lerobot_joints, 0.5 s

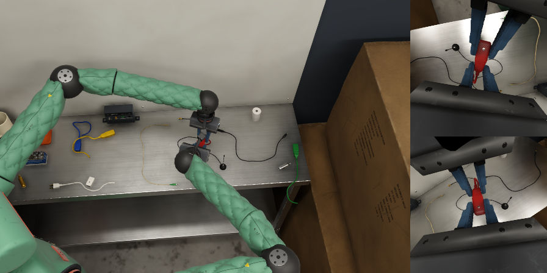R joints 103 50 -113 122 -139 55 -102, 797 -159 180, 72 18 -67, 25 -97 0, 24. L joints 102 8 -107 75 113 -80 -104, 839 -149 179, -14 -3 -99, -24 97 0, 21. Torso joints 737. Camera 71 -615 1624, 46 27 -85, 53 -85 2
{"right_j1.pos": 103.1, "right_j2.pos": 50.0, "right_j3.pos": -112.7, "right_j4.pos": 122.0, "right_j5.pos": -138.6, "right_j6.pos": 55.0, "right_j7.pos": -102.0, "right_grip.pos": 22, "left_j1.pos": 101.8, "left_j2.pos": 8.2, "left_j3.pos": -107.4, "left_j4.pos": 74.7, "left_j5.pos": 113.5, "left_j6.pos": -79.9, "left_j7.pos": -104.3, "left_grip.pos": 19, "t1.pos": 736.6}

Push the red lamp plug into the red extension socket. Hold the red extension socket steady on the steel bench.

{"right_j1.pos": 103.0, "right_j2.pos": 50.0, "right_j3.pos": -112.7, "right_j4.pos": 121.9, "right_j5.pos": -139.1, "right_j6.pos": 55.0, "right_j7.pos": -101.9, "right_grip.pos": 0, "left_j1.pos": 101.8, "left_j2.pos": 8.2, "left_j3.pos": -107.5, "left_j4.pos": 74.4, "left_j5.pos": 113.1, "left_j6.pos": -79.7, "left_j7.pos": -104.6, "left_grip.pos": 0, "t1.pos": 736.7}
